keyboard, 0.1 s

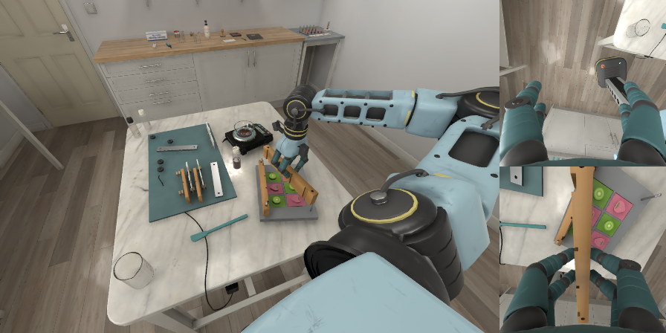R 118 447 427, 0 100 0, 86 0 51, 13, tips 19 -15 130, 19 15 130, -19 14 130, -19 -15 130. L -480 179 -109, 0 100 0, 85 0 53, 112, tips 19 66 131, 19 -66 131, -19 -66 131, -19 66 131. Base. Head -43 46. Camera 654, 0 71 70, 100 0 0

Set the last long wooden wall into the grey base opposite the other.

R> d13 f1 w10 e4 x13
